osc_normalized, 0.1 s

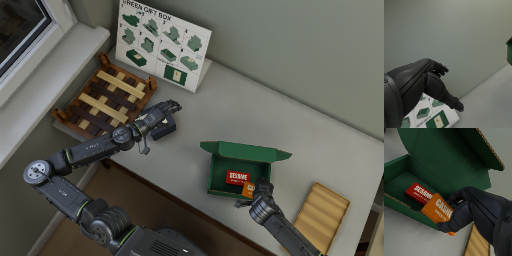R 479 -78 116, 0 -1 -100, 93 37 -1, 47, tips 12 9 104, 18 69 105, 3 69 105, -11 67 102, -23 65 92. L 496 322 208, 72 -31 -62, -64 7 -77, 80, tips 12 7 104, 18 -85 105, 3 -86 106, -10 -86 102, -23 -85 87. Base. Camera 145 -39 1316, 30 23 -93, 61 -79 0

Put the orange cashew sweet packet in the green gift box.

[0.027, 0.108, -0.063, -0.004, -0.002, 0.053, 0.19, 0.000, 0.000, 0.000, 0.000, 0.000, 0.000, 0.000, 0.000, 0.000, 0.000, 0.000, 0.000, 0.000, 0.000, 0.000, 0.000, 0.002, -0.001, 0.000, 0.000, 0.000, -0.99, 0.000, 0.000, 0.000, 0.000, 0.000, 0.000, 0.000, 0.000, 0.000, 0.000, 0.000, 0.000, 0.000, 0.000, 0.000, 0.000, 0.000, 0.000]
